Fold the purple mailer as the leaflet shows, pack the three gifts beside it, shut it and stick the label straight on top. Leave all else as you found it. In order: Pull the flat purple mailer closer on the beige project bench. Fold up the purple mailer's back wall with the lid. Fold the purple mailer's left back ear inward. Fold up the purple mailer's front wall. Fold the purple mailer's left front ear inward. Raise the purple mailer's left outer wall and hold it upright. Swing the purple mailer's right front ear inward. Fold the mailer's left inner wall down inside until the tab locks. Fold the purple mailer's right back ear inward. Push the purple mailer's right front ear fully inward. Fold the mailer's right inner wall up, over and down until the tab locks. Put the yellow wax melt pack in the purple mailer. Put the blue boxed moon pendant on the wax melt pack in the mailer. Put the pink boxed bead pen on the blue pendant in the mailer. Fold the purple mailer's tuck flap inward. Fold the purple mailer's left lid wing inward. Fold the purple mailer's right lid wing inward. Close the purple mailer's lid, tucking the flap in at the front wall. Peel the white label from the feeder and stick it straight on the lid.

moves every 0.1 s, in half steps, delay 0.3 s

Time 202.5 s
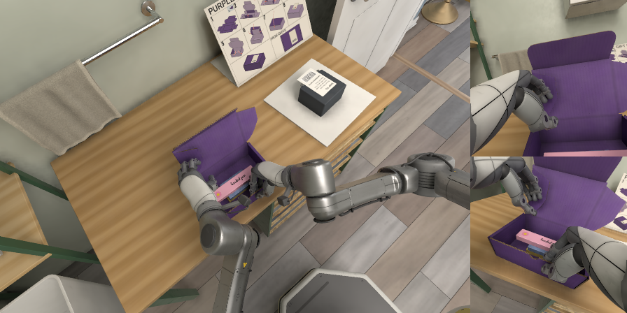C563 R492693314468592477440500580000t517540633i525553635m506553634r489552631e608674314 L456674326501575566571546446040t514477634i524420636m506422635r489420632e465680197

Rt503532484m500493496 L512496465500502497500
Rt502532484 L513496447500508492500i501500500m500499500
Rt502532484 L507498439499516486500
Rt502532485i494479489 L491498441501522482500m500501500
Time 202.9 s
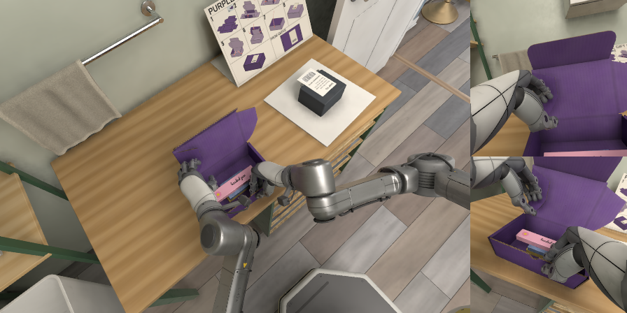C563 R492693314468592477440500580000t517540633i525553635m505553634r489552631e608674314 L456674324501575566571546446041t514477634i525421636m506421636r489420632e464680194

Rt502532485 L476500443499528477500
Rt502532485 L462498449499530475500e414422422
Rt502532485 L451496458499532475500i499500500e405402432
Rt502532485 L443494467499528477500
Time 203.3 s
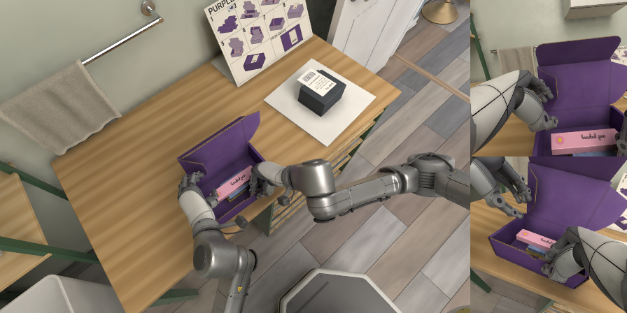C563 R492693314468592477440500580000t517540633i525553635m506553634r489552631e608674314 L457674312517574565568539438040t514477634i525421636m506420636r489420632e456676179

Rt502532485 L442494474499520483500
Rt502532485 L454496482500510492500
Rt502532484 L478496491
Rt502532484 L496498496
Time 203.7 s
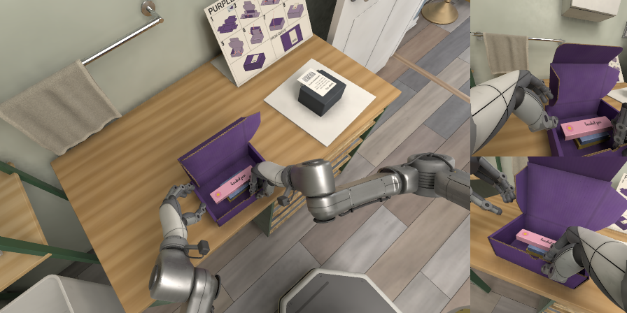C563 R492693314468592477441500580000t517539633i525552635m506553634r489552631e608674314 L448674304541570558559527424040t514477634i525421636m506421636r489420632e439657168

Rt502532485 L501496499500500500500
Rt502532485
Rt502532485
R503500497t501517494i497489495m500496498r500497499
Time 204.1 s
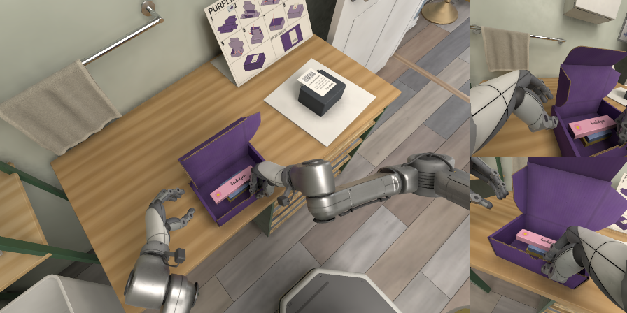C563 R492693314468592477440500580000t517539633i525552635m506553634r489552631e608674314 L443673303545569557558526423040t514477634i524421636m506421636r489420632e436653166

Rt500500499i500499500m500499500r500499500
R503498494500502500500t500499500i500501500m500501500r500501500
R503496494 L503498500
R504494496500502500500t500501500i500504501m500502500r500502500 L508492491490508502500t501496500i500505500m500505500r500504500
R504494496500502500500t500501499i500503500m500502500r500502500 L514484472474522508500t501495500i500507500m500506500r500506500
